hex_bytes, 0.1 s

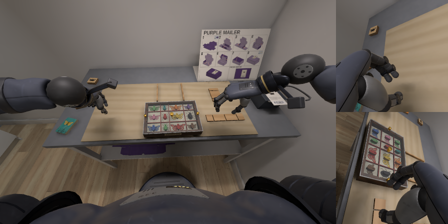R 237 365 274, -1 100 0, -95 -1 30, 47, tips 15 16 125, 24 77 125, 7 78 126, -10 40 66, -21 40 58. L -280 390 301, 0 100 0, 45 0 -89, 26, tips 15 -26 124, 24 -67 125, 6 -67 125, -10 -40 66, -21 -39 60. Base. Camera 521, 0 81 58, 100 0 0

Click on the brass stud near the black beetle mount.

8067EA7F480080080083F800800800800800800800800800800800800800800800800800800800800800BB2800800800800800800800800800800800800800800800800800800
